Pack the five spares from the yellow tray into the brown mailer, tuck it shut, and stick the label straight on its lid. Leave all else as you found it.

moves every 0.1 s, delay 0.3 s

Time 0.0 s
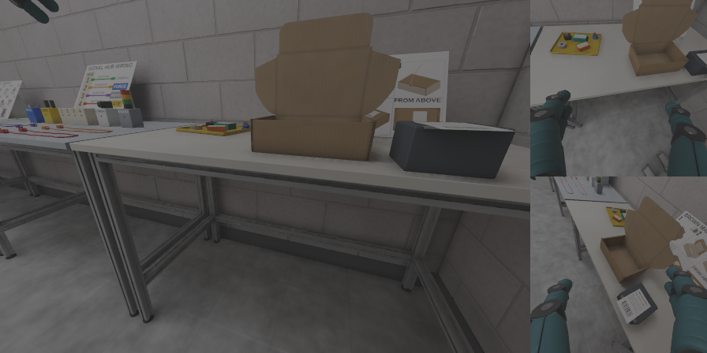C520 R554454303461559571570469565126t500425646i512574647m488574647e635465252 L438468321542565563584499446126t500575645i512426647m488426647e366434227

hold
R500498500 L500497500
R500492499e501489494 L500491500e501491498
R500484499501500500500e502480490 L500484499501500500500e501483497
R500477498e502474489 L500477499e500479498
R500472498e501469489 L500472499e499480500
R500473499e501470489 L500473499500500500500e498482501
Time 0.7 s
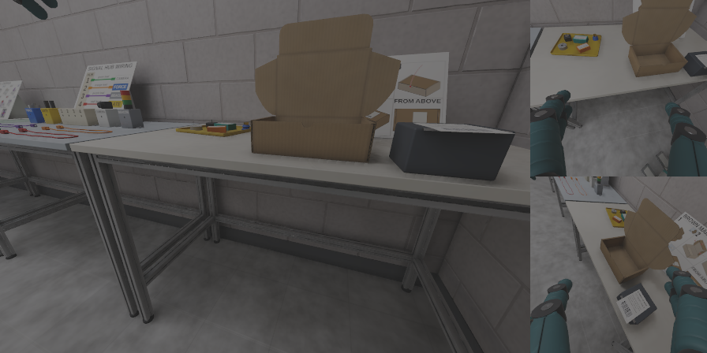C520 R554453303461559571570469565126t500425646i512574647m488574647e635465250 L438467321542565564584499446126t500575645i512426647m488426647e367435226

R500476500501500500500e501473490 L500476499501500500500e497484501
R500500500500500500500 L501498499501500500500e501499498
hold
hold
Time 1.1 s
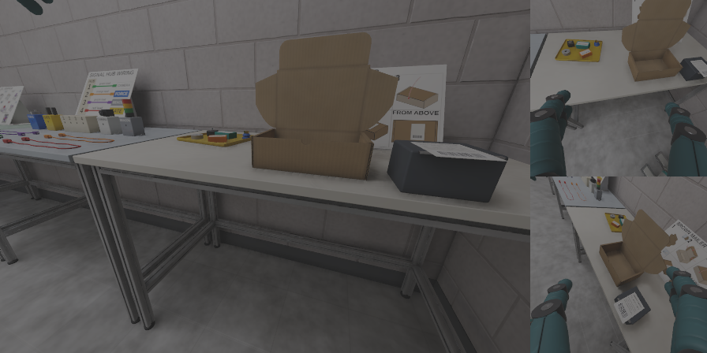C520 R554452301461559571570468564126t500425646i512574647m488574647e636461245 L438468320542565563584498446126t500575645i512426647m488426647e367434225

hold
hold
hold
B502503497
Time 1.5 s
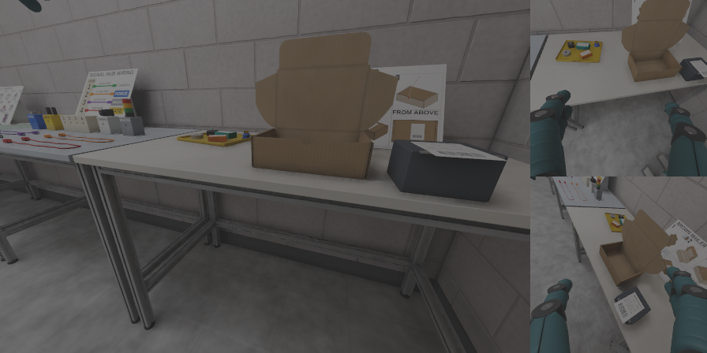C520 R554451301461558571570468564126t500425646i512574647m488574647e636461245 L438466320542564564584500446126t500575645i512426647m488426647e367434225

B506507491
B511512484
B516516478
B520520472
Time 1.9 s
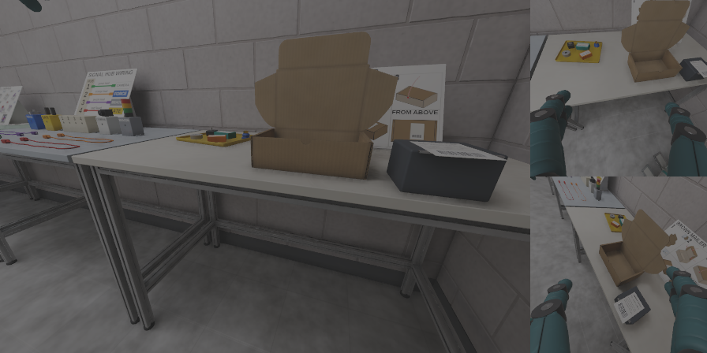C520 R554451301461558571570468564126t500425646i512574647m488574647e636461246 L438466320542564565584500446126t500575645i512426647m488426647e367434224

B524523467
B527527463
B530530459
B532532455
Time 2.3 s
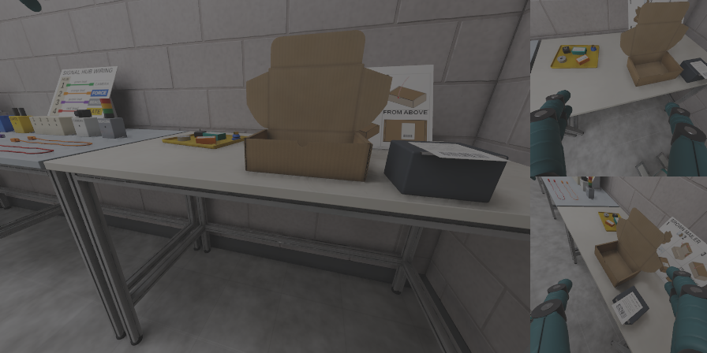C520 R554451301461558571570468564126t500425646i512574647m488574647e636461246 L438466320542564565584500446126t500575645i512426647m488426647e368434222

B534534452
B536535450
B537536449
B537536448
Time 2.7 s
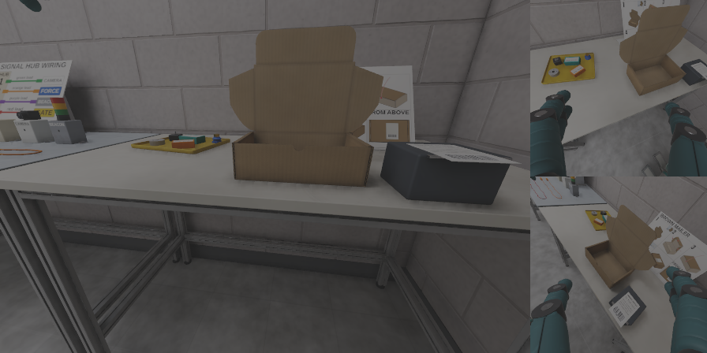C520 R554451301461558571570468564126t500425646i512574647m488574647e637461246 L438466320542564564584500446126t500575645i512426647m488426647e368434221

B537536449
B536535450
B535534452
B532532455
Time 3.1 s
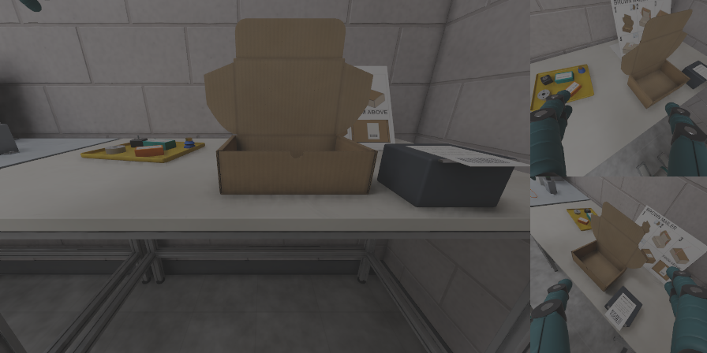C520 R554451301461558571570468564126t500425646i512574647m488574647e637461246 L438466320542564564584500446126t500575645i512426647m488426647e368434220

B530530458
B527527462
B523523467
B519519473
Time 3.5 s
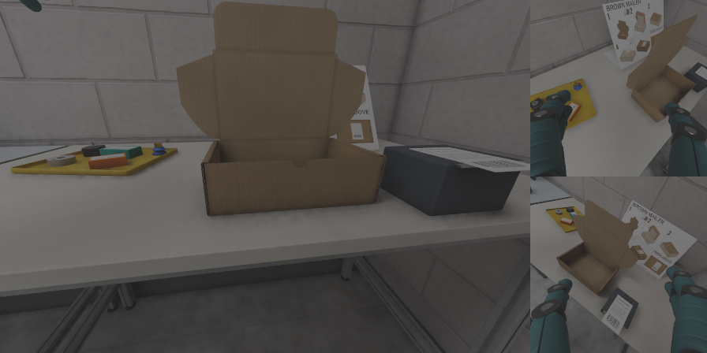C520 R554451301461558571570468564126t500425646i512574647m488574647e637461246 L438466320542564564584500446126t500575645i512426647m488426647e368434221

R502500499 L501499499500500500500 B515516478
B511512484
B507507490
hold
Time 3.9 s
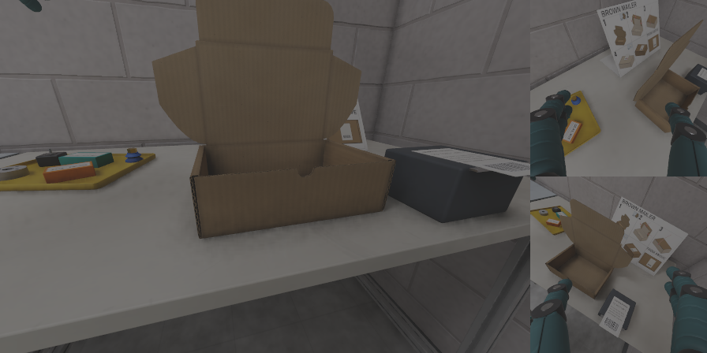C520 R554451301461558571570468564126t500425646i512574647m488574647e636461245 L438466320542564564584500446126t500575645i512426647m488426647e367434223

hold
hold
hold
hold
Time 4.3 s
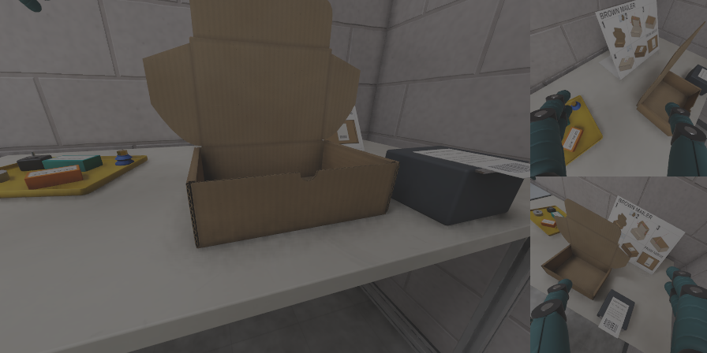C520 R554451301461558571570468564126t500425646i512574647m488574647e636461245 L438466320542564564584499446126t500575645i512426647m488426647e367434225

hold
hold
hold
R500497499 L500497500
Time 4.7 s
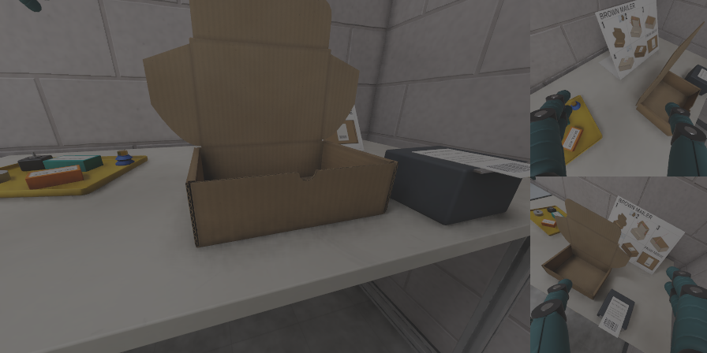C520 R554451301461558571570468564126t500425646i512574647m488574647e636461245 L438466320542564564584500446126t500575645i512426647m488426647e367434225

R500489499501500500500e501488494 L500489499501500500500e500491498
R500480498e501478490 L500479498e499483498
R500473497501500500500e501470487 L500472498501500500500e498481500
R500472498501500500500e501468486 L500472499e496487504
R500475499e501470486 L500475499501500500500e494492506
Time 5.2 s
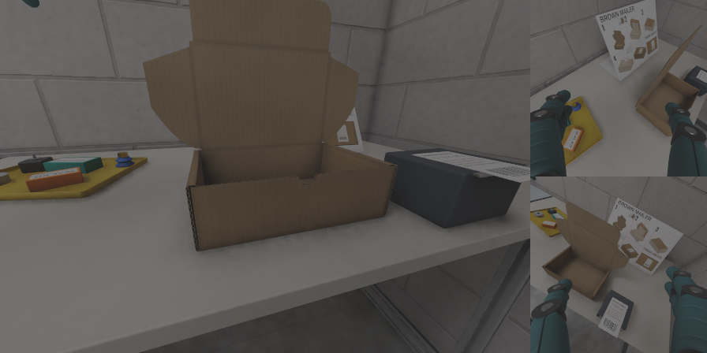C520 R554450300461557572570467564126t500425646i512574647m488574647e636462244 L438465319542563565584500446126t500575645i512426647m488426647e367436224

R500475499e501470485 L500475499e493497509
R500478499e501471485 L501477499e493501511
R500481499500500500500e501471483 L500481499e494505512
R500481500e501469480 L500482500e496506512
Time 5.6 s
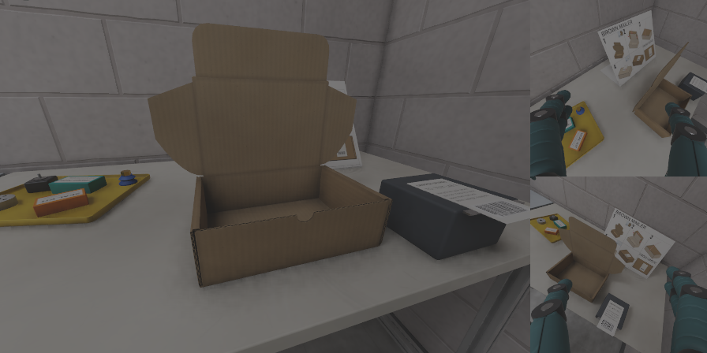C520 R554450298461557573570467564126t500425646i512574647m488574647e636459237 L438464317542562566584501446126t500575645i512426647m488426647e365441223

R500484501e500464476 L500485501e499506513
R500490503499500500500e499461471 L500492502498500501500e502506511
R501500505498500500500e499470478 L500502504497500501500e503508510
R501505504498500500500e499488492 L500506504498500500500e502508507
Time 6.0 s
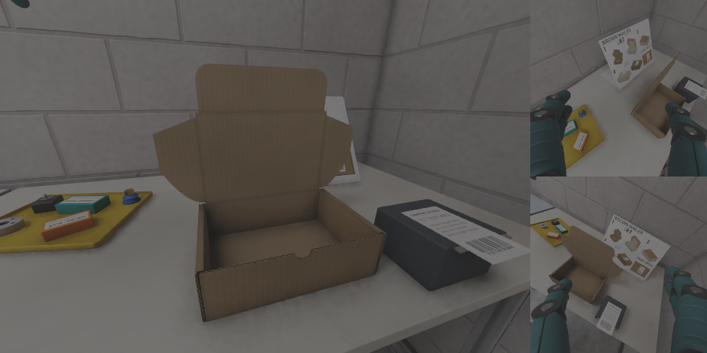C520 R554453297461556573570466563126t500425646i512574647m488574647e636458228 L438467316542562566584501446126t500575645i512426647m488426647e363454227

L500505502
hold
hold
L494506502499497501500t500498500i500502500m500502500
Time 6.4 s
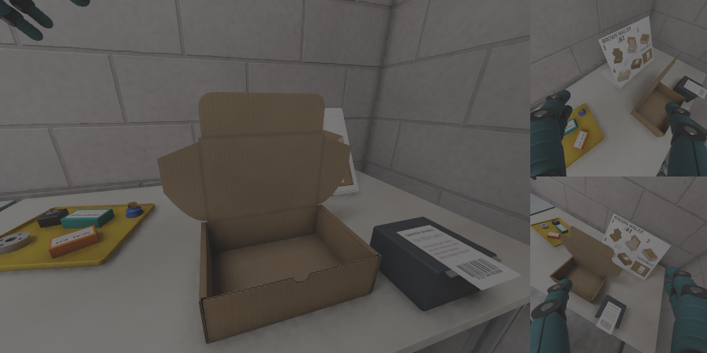C520 R554460298461559571569468564126t500425646i512574647m488574647e636453219 L438475317542564564584499445126t500575645i512426647m488426647e364465231

R500499500 L488518507497495501500t500495500i500505500m500505500
L482528511495493501500t500495500i500505500m500505500
L477534514494491502500t500495500i500505500m500505500
L475538515493489502500t500496500i500504500m500504500
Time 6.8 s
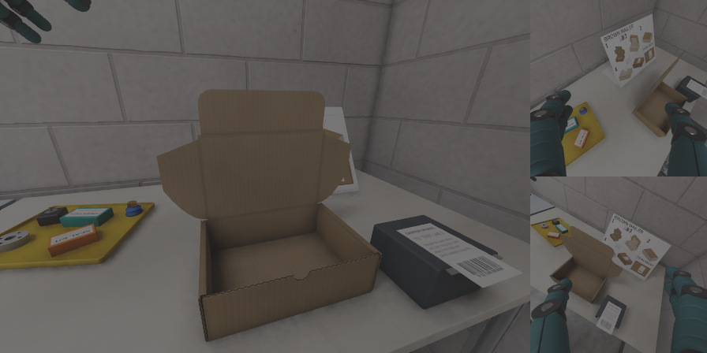C520 R554459298461558571570468564126t500425646i512574647m488574647e636453220 L437477318540565564585499448126t500574646i512427647m488427647e364465231

L474539515493489502500t500498501i500502501m500502501
L474539515493489502500t500488503i500509502m500509502
L473540516493489503500t500499500i500502500m500502500
L473541516493489503500t500491502i500508501m500508501
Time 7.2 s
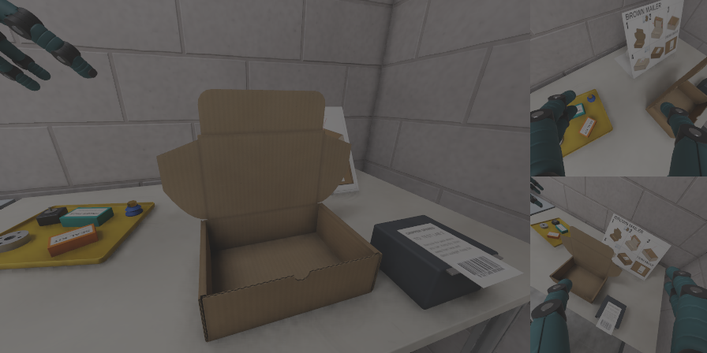C520 R554459298461558571570468564126t500425646i512574647m488574647e636453219 L427492324530572562592497460117t500568646i512434647m488434647e363468231

L473540516493489502500t500505498i500496499m500496499
L474539516493489502500i500496499m500496499
L474540516493489503500
L474540516493489503500
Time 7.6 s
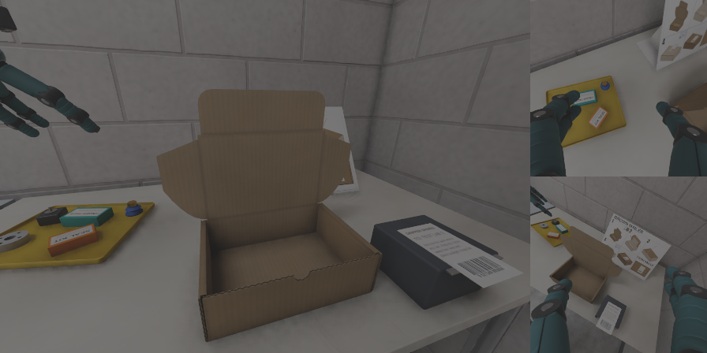C520 R554459298461558571570468564126t500425646i512574647m488574647e636453219 L415510331518580558597496476105t500562648i512439648m488439648e364474234

L474539516494489502500
L477535515494490502500
L480530512495492502500
L485522509496494502500
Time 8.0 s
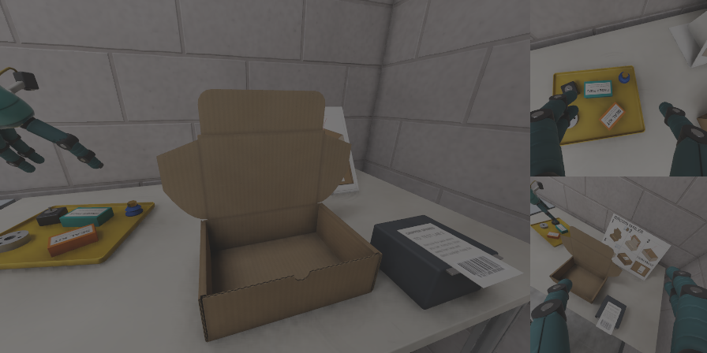C520 R554459298461558571570468564126t500425646i512574647m488574647e636453219 L403527338506586551600497492115t500566646i512435647m488435647e367482240

L489516506497495502500
L495507504
hold
L500499500
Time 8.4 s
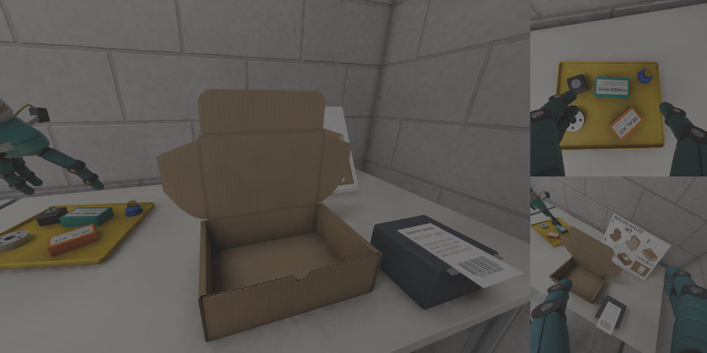C520 R554459298461558571570468564126t500425646i512574647m488574647e636453219 L395539342499590545600500503115t500567646i512435647m488435647e371488245

hold
L500500500t500495500i500503500m500503500
L500501501500496500500t500487500i500511500m500511500
L500502502500491500500
L501503503500487500500i500511500m500511500
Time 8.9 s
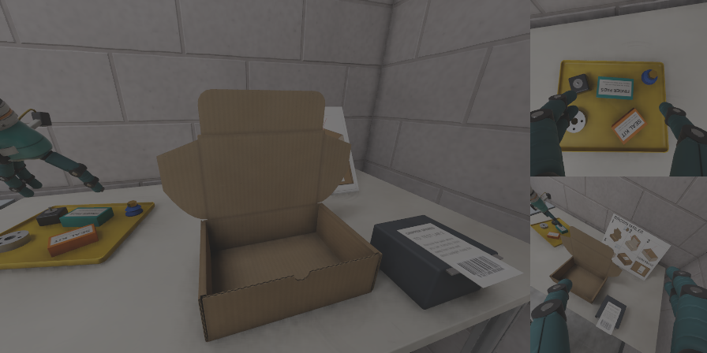C520 R554459298461558571570468564126t500425646i512574647m488574647e636453219 L394540343498590544600500505115t500566646i512435647m488435647e372489246

L500504504501483500500t500496500i500511500m500511500
L500505505501481500500t500497500i500511500m500511500
L500505505500481500500t500495500i500511500m500511500
L501504505500481500500t500493500i500504500m500504500
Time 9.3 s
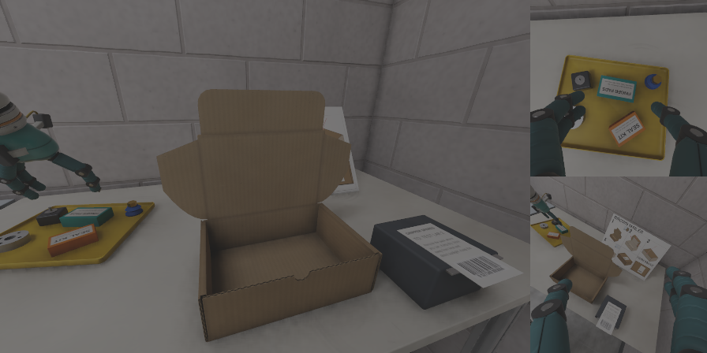C520 R554459298461558571570468564126t500425646i512574647m488574647e636453219 L394541344491590543598500519091t500554646i512446647m488446647e373490248

L500505504500481500500t500492500i500505500m500505500
L500505504500481500500t500492500
L500505505500481500500t500496500i500507499m500507499
L500505505500481500500t500501500i500502500m500502500
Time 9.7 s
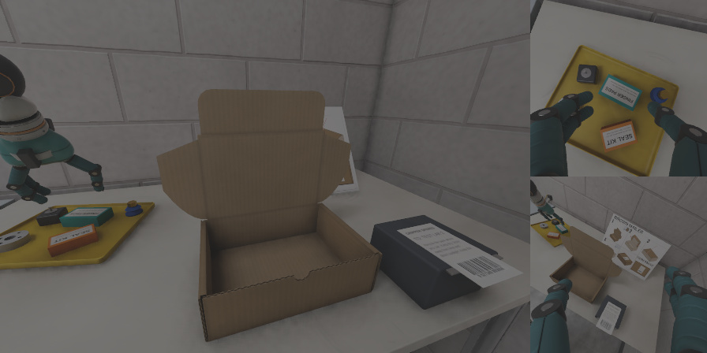C520 R554459298461558571570468564126t500425646i512574647m488574647e636453219 L394544346480590539589500547075t500548646i512457647m488457647e378492253

L500505505500481500500t500496500i500503500m500503500
L500505505500481500500t500498499i500498500m500498500
L500504506500481501500t500497500i500499500m500499500
L500505505500481501500
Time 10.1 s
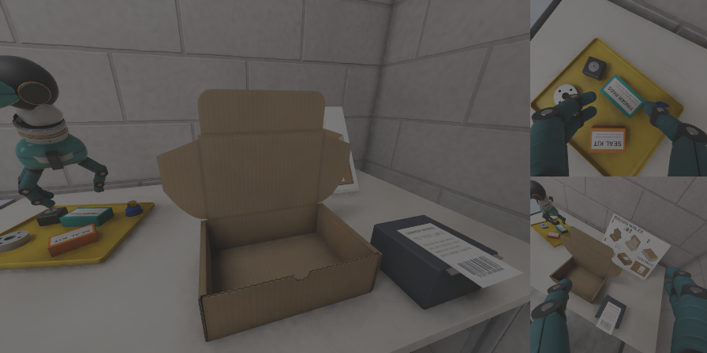C520 R554459298461558571570468564126t500425646i512574647m488574647e636453219 L394546348470590532572499570066t500544646i512461647m488461647e383494259

L500505505500481500500
L499505505500481500500
L500504505500481500500
L500504505500481500500
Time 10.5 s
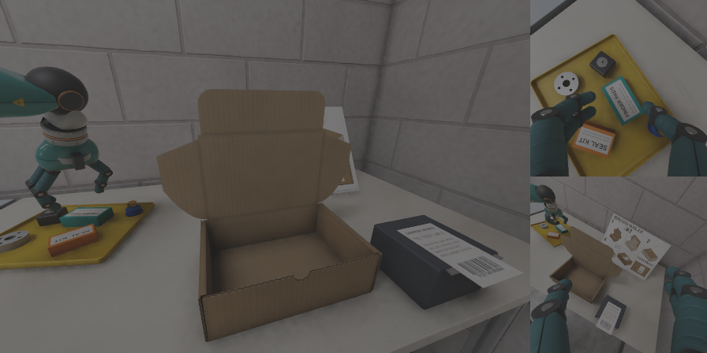C520 R554459298461558571570468564126t500425646i512574647m488574647e636453219 L393548350462590522549500587064t500541646i512460647m488460647e391496265

L499504505500481501500
L499505506500481501500
L500507505501482500500
L500514504501487500500
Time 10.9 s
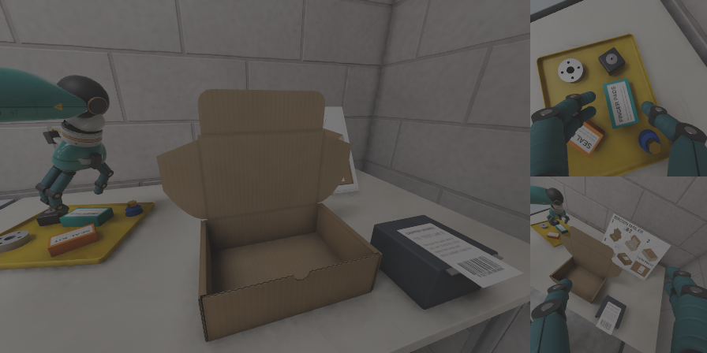C520 R554459298461558571570468564126t500425646i512574647m488574647e636453219 L393550352458590510522500597063t500541646i512460647m488460647e401495272

L499522502500492501500
L499524501
L500519501
L500511500
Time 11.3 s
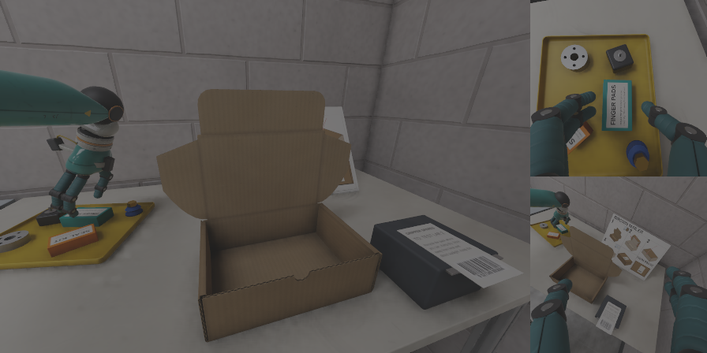C520 R554459298461558571570468564126t500425646i512574647m488574647e636453219 L393555353457590500499500600063t500541646i512460647m488460647e414494278

hold
hold
hold
Lt500496500i500504500m500504500
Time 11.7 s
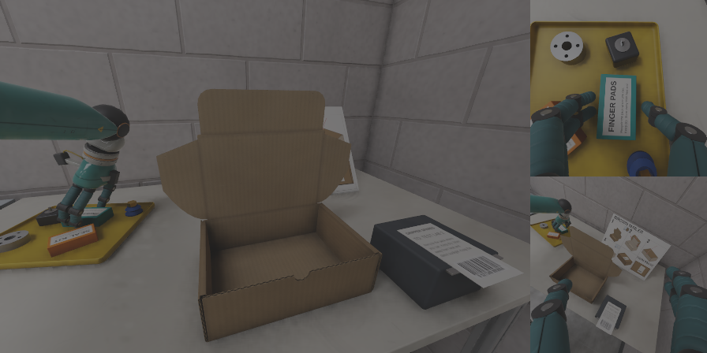C520 R554459298461558571570468564126t500425646i512574647m488574647e636453219 L393562353456590499498500600063t500541646i512460647m488460647e423495281

Lt500488500i500512500m500512500
Li500512500m500512500
Li500507500m500507500
Lt500494498i500504499m500504499
Lt500486496i500510498m500510498
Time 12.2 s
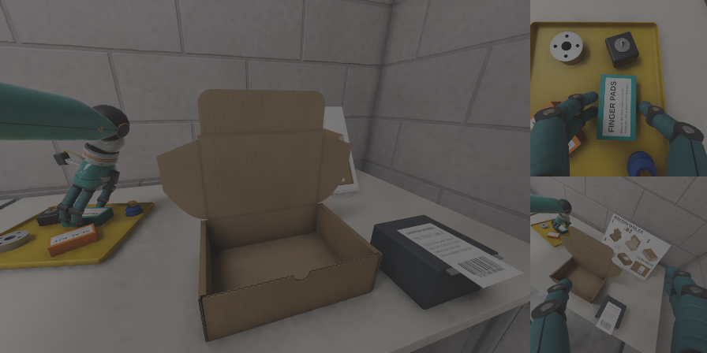C520 R554459298461558571570468564126t500425646i512574647m488574647e636453219 L393562353456590499498500600051t500535646i512466647m488466647e423495280

Lt500478493i500516496m500516496
Li500517496
L500498500t500478493i500519495m500518495
L500489500m500519495
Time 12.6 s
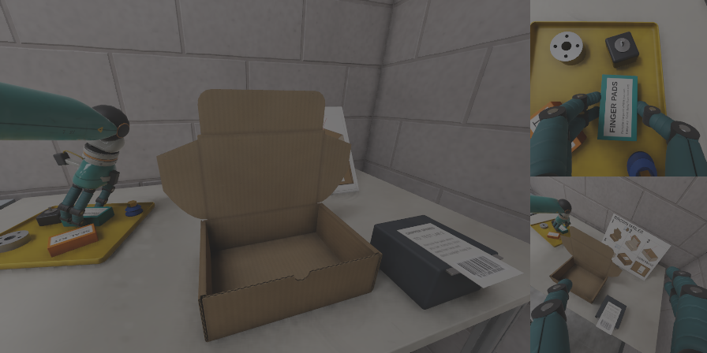C520 R554459298461558571570468564126t500425646i512574647m488574647e636453219 L393562353456590499498500600045t500531645i512469647m488469647e423495280

L500479500
L500472500
L500471500
L500481500
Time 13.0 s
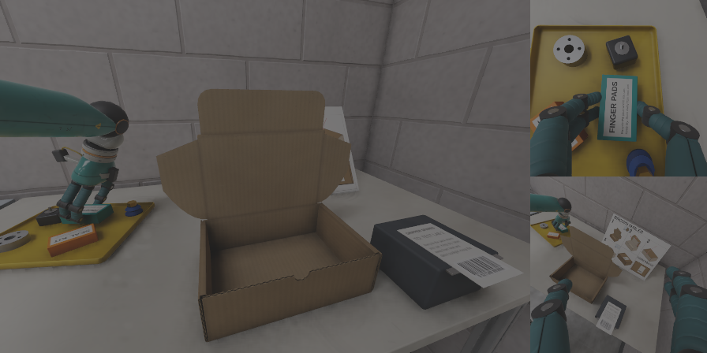C520 R554459298461558571570468564126t500425646i512574647m488574647e636453219 L393559353456590499498500600044t500530645i512470647m488470646e421494280

hold
hold
hold
L508492495500502499500
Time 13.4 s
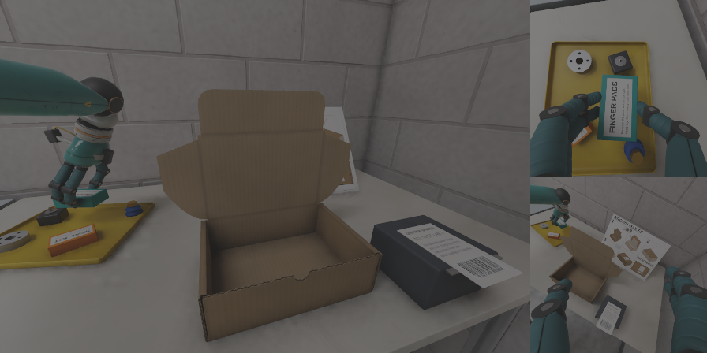C520 R554459298461558571570468564126t500425646i512574647m488574647e636453219 L393550353456590499498500600044t500530645i512470647m488470646e415491279

L516485488500506499500
L524488480501509500500
L531495475501511500500
L536500470500513499500
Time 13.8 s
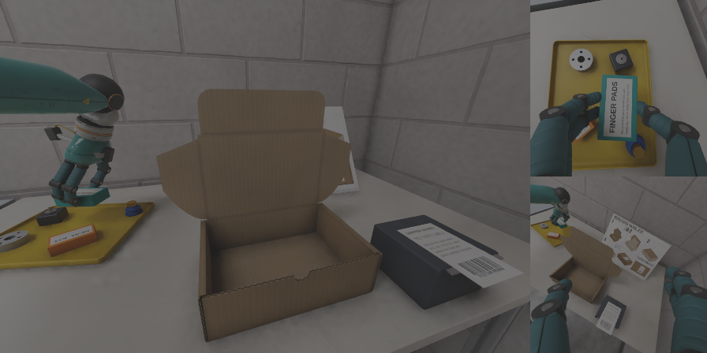C520 R554459298461558571570468564126t500425646i512574647m488574647e636453219 L395547352457590501500500600044t500530645i512470647m488470646e412491278

L538501465500515499500e474506482
L539502461500515499500e475498484
L538502459500515499500e479491487
L537502458500514498500e484491489
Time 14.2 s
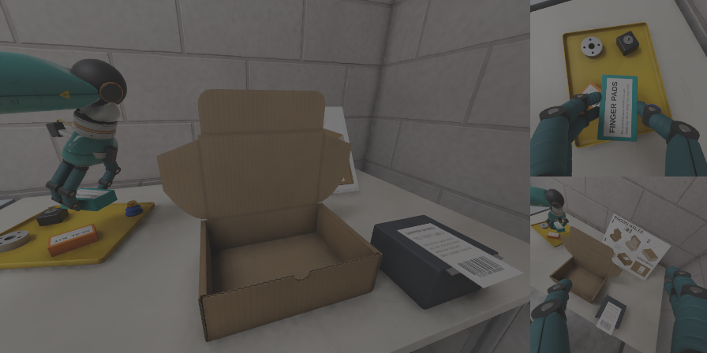C520 R554459298461558571569468564126t500425646i512574647m488574647e636453219 L408545341457590510518498598044t500530645i512470647m488470646e399496271

L537501457500514498500e488495491
L537501457500514499500e493493497
L538500460500514499500e498488503
L542497465500514499500e507485510
